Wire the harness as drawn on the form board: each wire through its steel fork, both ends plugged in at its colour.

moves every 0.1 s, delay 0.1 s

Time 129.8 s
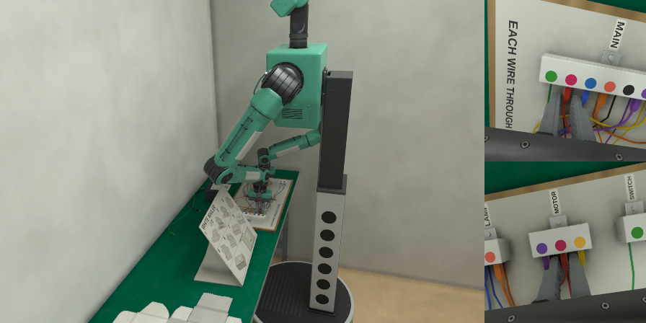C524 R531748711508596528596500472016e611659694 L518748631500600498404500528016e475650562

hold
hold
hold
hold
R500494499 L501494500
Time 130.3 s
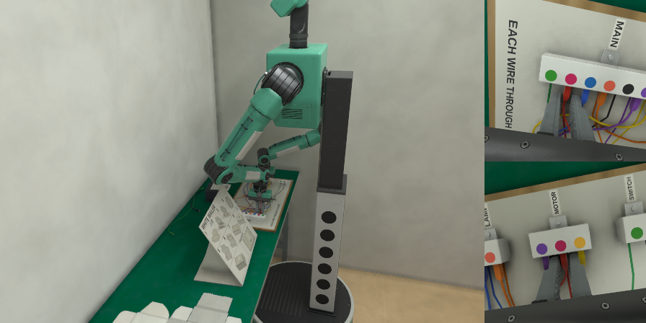C524 R531748711509596528596500472013e611659694 L518748631499600498404500528013e475650562

R500486499 L501486499
R500476500e507497499 L499476499
R499470501500501500500 L497470500500499500500
R492472504499502501500 L488472502500495500500e486489496
R485478509498504501500 L479479503500490500500e487490494
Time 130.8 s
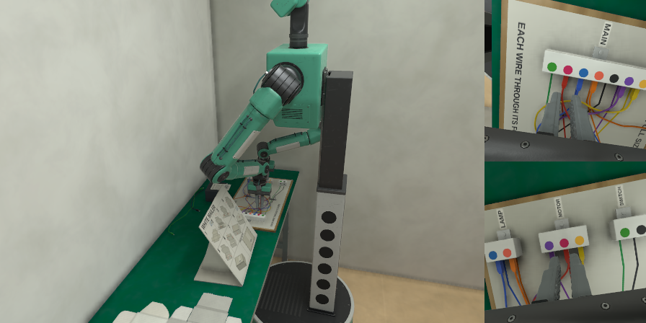C524 R529736712508596527596500471013e614658695 L516736632499600498403500525013e470647560

R478487514497506501500 L470488506500485500500e490492492
R473494517497506501500 L464494508500482500500e494494492
R472498518497507501500 L461498508501481500500e495495493
R472499517496507502503 L461499507501481500503
R472499517496507502500 L462499507501481500500
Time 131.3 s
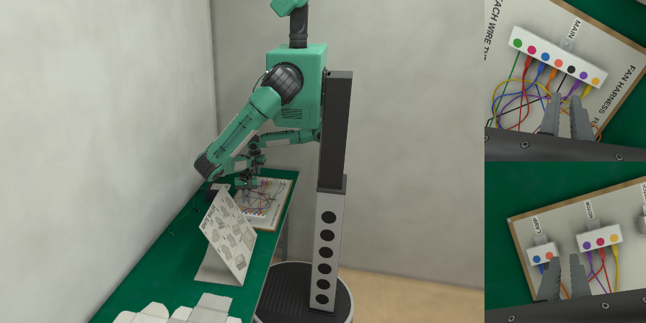C524 R515733721509598520591500460016e601663698 L497733636500600498400500493016e467644556

R472498518497507502500 L462499507500481500500
R472499518497507502500 L461500508500481501500
R472499517496507502500 L461500508500481501500
R472499517496507502500 L462499507501481500500e496496504
R472498518497507502500 L462499507501481500500e495495505
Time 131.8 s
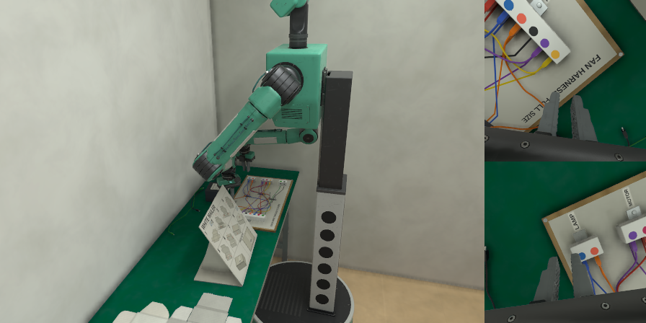C524 R500733731508599512585499448016e584666702 L476733641501600499409500459016e465642556

R472498517497507503500 L461499507500481501500
R473499517497506503500e468502504 L462499508500482501500
R473499518497506503500 L462499508501482501500
R472498518497507503500 L462499508501481500500
R472498518497507503500 L461499507500481500500
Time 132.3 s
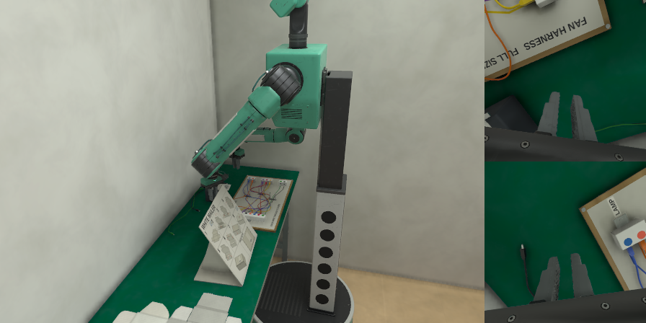C524 R484733742504600505578500438016e568666706 L454733646501600499429500430016e464641561

R472499517497507503500 L462499507500481501500
R473502517498507502500 L464502507501482501500e498496519
R476505515498506502500 L467507506501483501500e498496522
R483511510498504502500 L476512505500488501500e503500522
R491515505499502502500 L488516502500494500500
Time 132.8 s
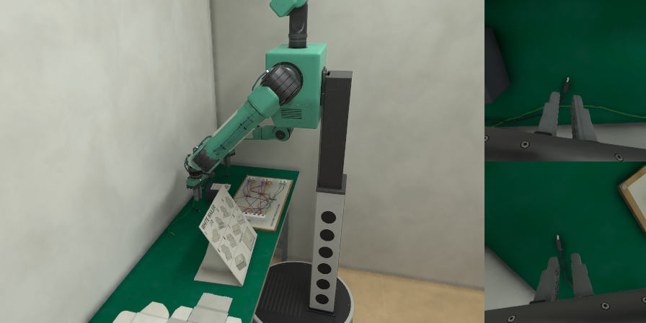C524 R471737750501600500571499429016e552663710 L436736650500600499454500411016e464640571

R498515501500501501500 L497516500
R501512499 L500513499
R501506499 L501507499
hold
hold
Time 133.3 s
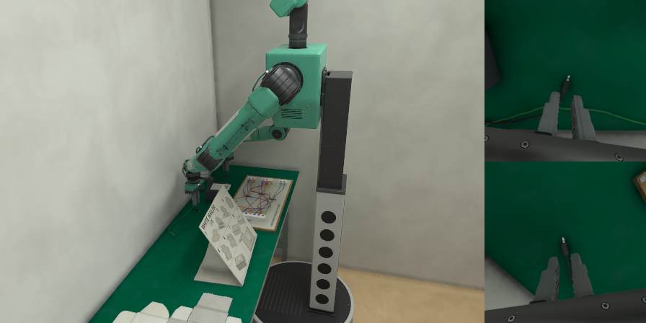C524 R470742751500600500570500429016e550662710 L435742650501600500455500410016e467642575

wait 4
R500498498
hold
hold
R501499499
L501499498
R501502499 L501502498500501501500
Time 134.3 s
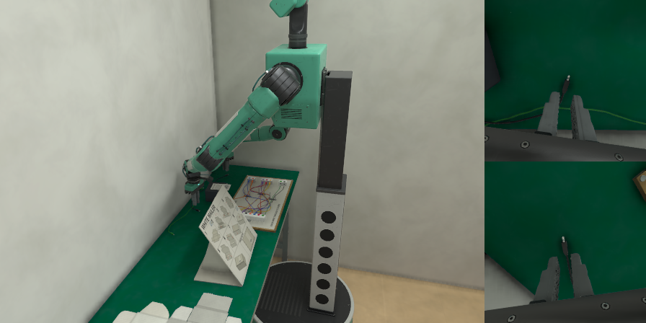C524 R470742751500600500570500429016e550662710 L435742650500600500455500411016e467642575

R501506499 L501506498500503501500
R501512499501499500500 L502512499500505500500
R502517500 L502517499500506500500
R501517500 L502517499501505500500
R500514500 L501514499
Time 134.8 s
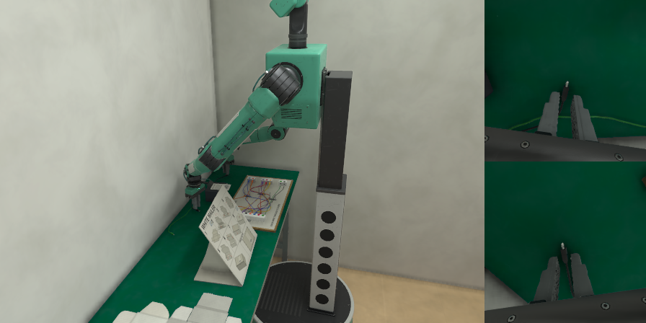C524 R470750751500600500571500429016e547661710 L435749650500600500448500414016e470644579

R500510499 L501511498500501500500
R501507499 L502507499
L501503499
hold
R501502499
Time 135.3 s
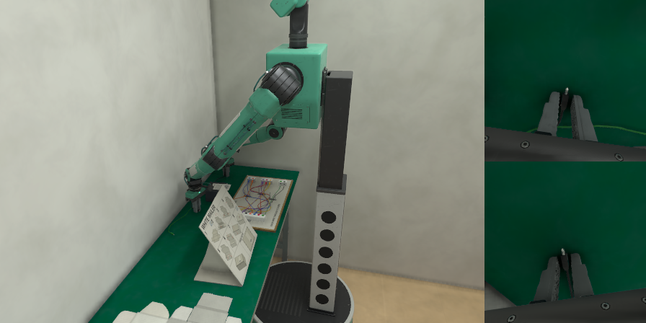C524 R470752751500600500571500429016e545661710 L436753649500600500447500415016e472644582

R501502499500500500484 L501501499500500500484
hold
hold
hold
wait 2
R500502501501500501500
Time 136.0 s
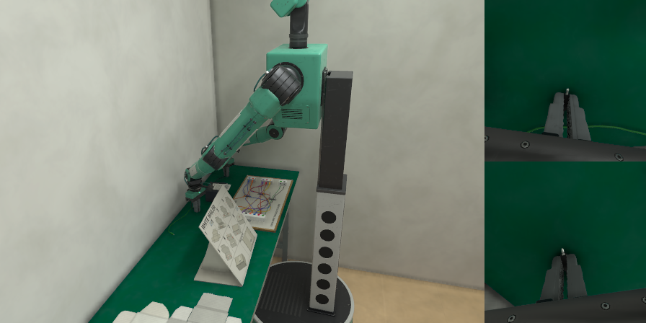C524 R471752750501600500571499430006e545661710 L436753649500600500447500415006e472644582

hold
hold
L500500500501500500510
L500500500501500500507
hold
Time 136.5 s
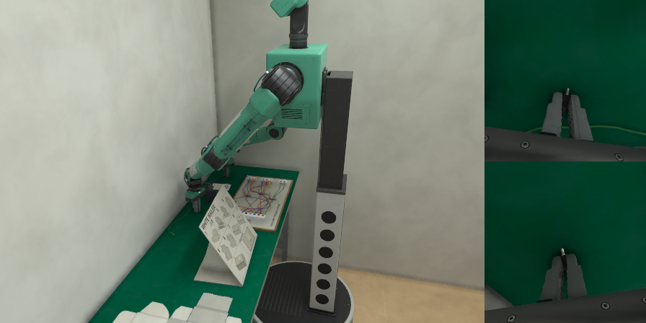C524 R471752750500600500571499430006e546661710 L436753649500600500447500415014e472644582

hold
L500500500
L499500501500500501487
hold
L499501502
hold
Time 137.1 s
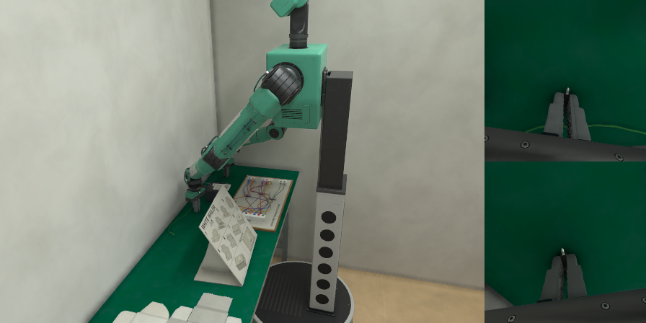C524 R471752750500600500571500430006e546661710 L435753649500600500447500415006e472644583

hold
hold
R499497501 L499496501501502500500
R499490502501499501500 L499489501501504500500
R500477504500498500500 L500476499500506500500
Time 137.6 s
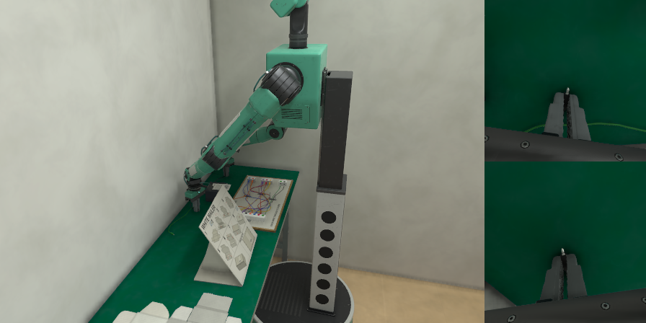C524 R470751751500600500571500430006e547661710 L435751650500600500445500417006e471644581

R502464504500498500500 L501464498500509501500e481488477
R501454504500498500500 L501454498500513500500
R502450505500497500500e508500505 L501449498500515500500
R506451505500497500500 L504451498500516499500
R512456503500497500500 L509456497499517499500
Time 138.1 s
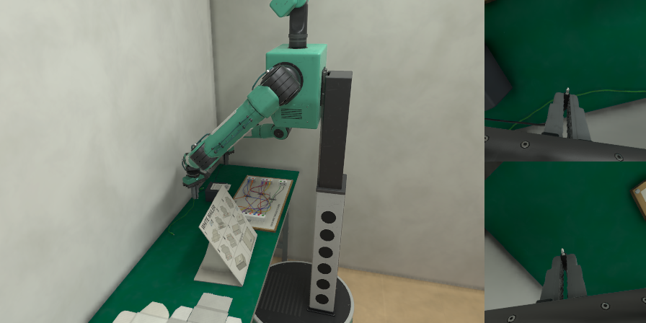C524 R471728754500600501575501433006e554662713 L435728650499600500427500432006e460636567

R520464500500497500500 L516463495499518499500
R528471497500497499500 L523471494499519499500
R535479493499497499500 L529480493498518499500e492491490
R540485492500497500500 L531486492498518499500e494492493
R544492491500497500500 L535491491498518499500e498496493
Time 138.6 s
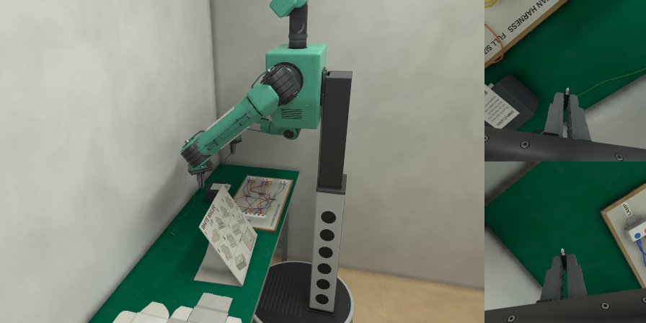C524 R486714752500600501578501438006e571663713 L448714647501600498408500460006e455631559

R548496489500497500500e544501490 L538496491498518499500e500500495
R551499487500497500500e546500488 L540499491498517499500e501502497
R551501487500497500500e547496488 L541500490498517499500
R551501488500497499500e547492488 L541501490498518500500
R552502487500497499500e547490487 L541502490497518500500
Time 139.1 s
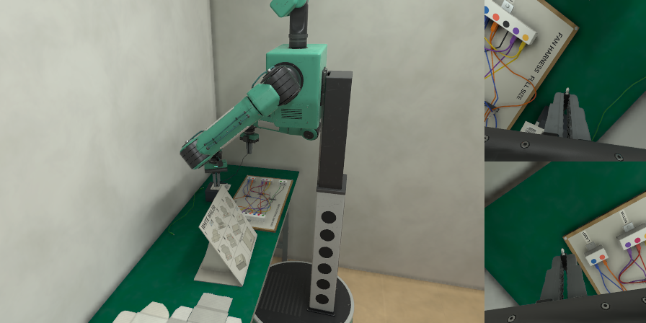C524 R513713746500600501582501442006e597661707 L469713642500600494400500493006e455631557

R552503485500497500500e548488484 L541503489497517500500
R551504484500497500500e546485482 L540504487497517500500
R549506482500497500500e544483480 L538506485497517500500
R549508480e542481478 L535508483497516500500
R547510477500498500500e539481475 L532510479497515500500
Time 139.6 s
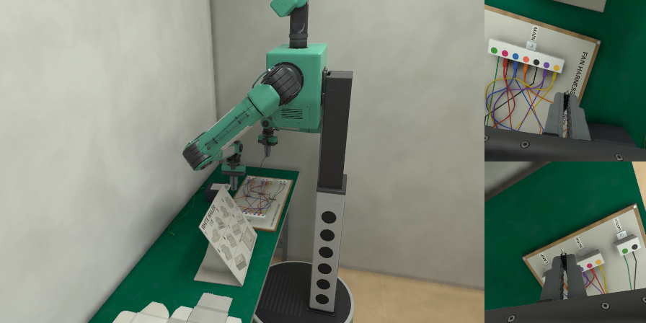C524 R540716737500600500584501446006e623653696 L489716635497599489403500524006e457634559

R544513474e535480473 L528513475497515501500
R540517470500499499500e530481471 L524517471497514501500
R536520467e524483470 L519519469497512501500
R530519469e519486472 L514519470497509501500
R525516474e515488477 L511516474498508501500
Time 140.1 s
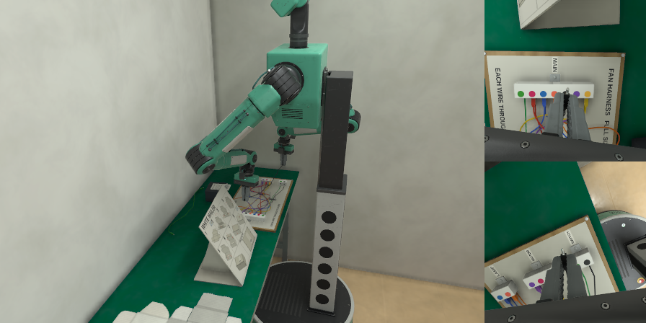C524 R560726722500600500585500448006e638643680 L501725620492598484412500547006e460637555

R517512481e510491484 L509511482498506501500
R511507488e506494490 L506506489499503501500
R505503495e503498495 L503503495
hold
hold
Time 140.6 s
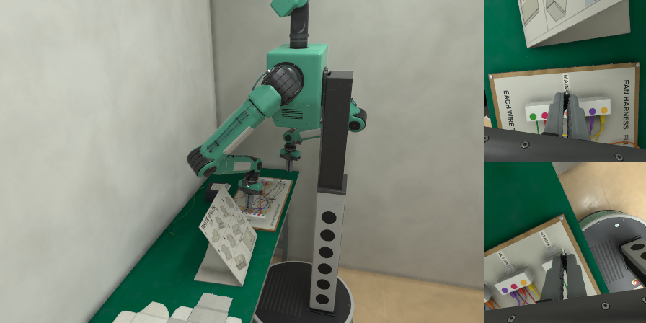C524 R565729716500600500585500447006e641640675 L503729614490598483414500552006e461638553

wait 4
R501500500
hold
hold
hold
R501503499500499501500 L500503499500501500500
R501507499 L500507499
R501513499 L501514499
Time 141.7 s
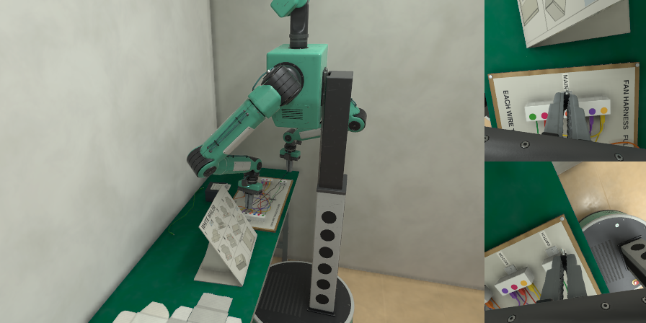C524 R565731716500600500586500448006e641641676 L503730614490598483415500552006e461638553

R500518499 L501519499
R500521499 L500522499
R501520500e492507498 L500521499
R501515500 L501515499
R501509499 L502509500
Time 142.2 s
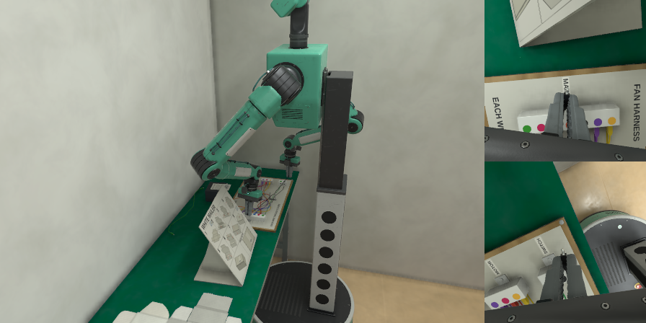C524 R565741716500600500586500448006e637644676 L503740614490598483415500552006e465642554

R498504496500498500500 L501504504501499500500
R496501491500496500500 L500501509502497499500
R492500485500494500500 L499500518504494498500
R488499479500491500500 L500499526506491497500
R485499474500489500500e496503495 L501499533508489496500e504504509
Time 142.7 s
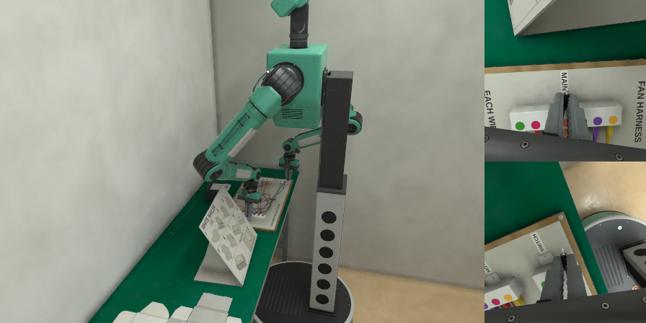C524 R563743712500600500589500454006e636645675 L503742620493599487412500547006e467644556

R485499473500488500500e495504494 L500499535509488496500e505504510
R487500476500490500500 L500500530508490497500
R490502483500493500500 L500502521506492498500
R495505491500495501500 L500506512504495499500
R499508497 L500510503502498500500
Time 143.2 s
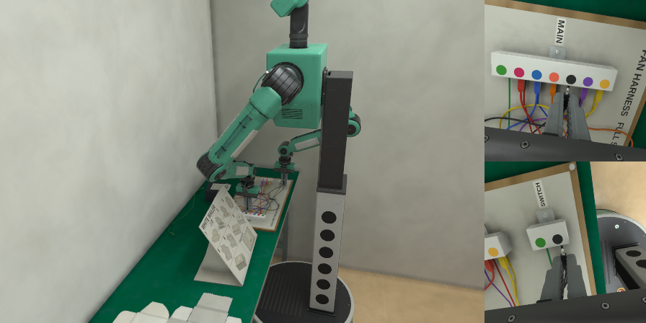C524 R555744700499600500596501472006e634647674 L503744636500600499404500530006e470646560

R501509501 L500511499
R501507502500500500500 L500509497
R501504501 L500505498
hold
hold
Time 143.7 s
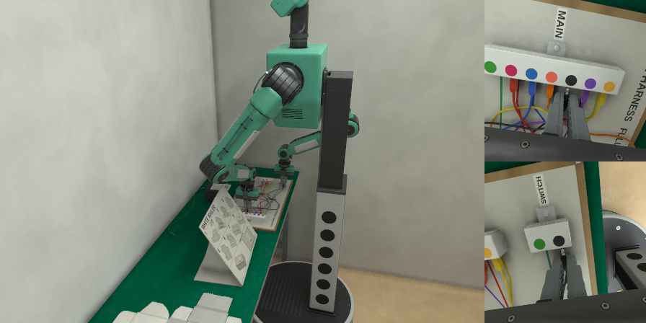C524 R555747701499600500596501472006e633648675 L502748635500600500404500529006e471648560

hold
R501498503500500499500 L500499496
R502498506 L499499493500499501500
R502499508501500499500 L497500491499499501500
R503500509 L498500490
R504499512503501500500 L497500487498500500500
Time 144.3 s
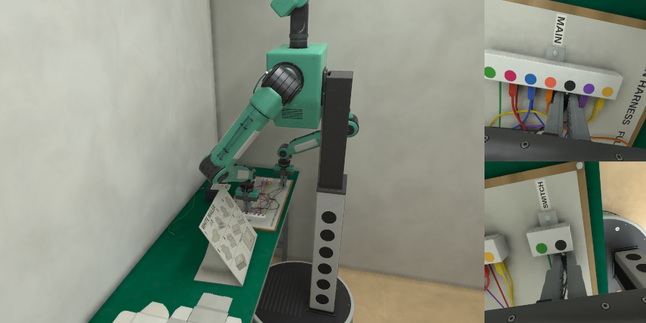C524 R556747703500600499596499472006e633648677 L502748633500600500404499529006e471647558

R504498514 L497500486497500501500
R503498511503500499500
hold
hold
R502498507 L498500492
